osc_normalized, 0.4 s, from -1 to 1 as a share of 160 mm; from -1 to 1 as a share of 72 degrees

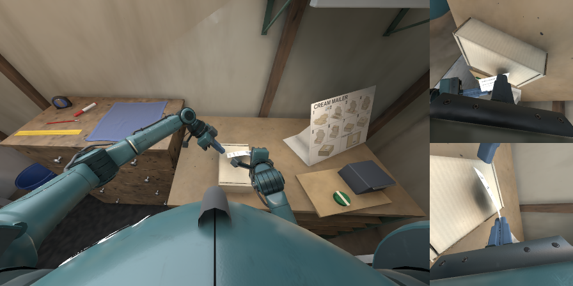R 454 -152 138, 83 -4 -56, 55 -3 83, 0. L 490 -29 122, -17 -66 -73, 98 -1 -22, 0. Base. Head 0 49. Camera 108 0 606, 66 0 -75, 0 -100 0

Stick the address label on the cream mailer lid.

[0.001, 0.089, -0.070, -0.001, 0.002, 0.005, 1.00, 0.001, -0.005, -0.001, -0.001, 0.002, 0.001, 1.00, 0.000, 0.000, 0.000, 0.000, 0.000]
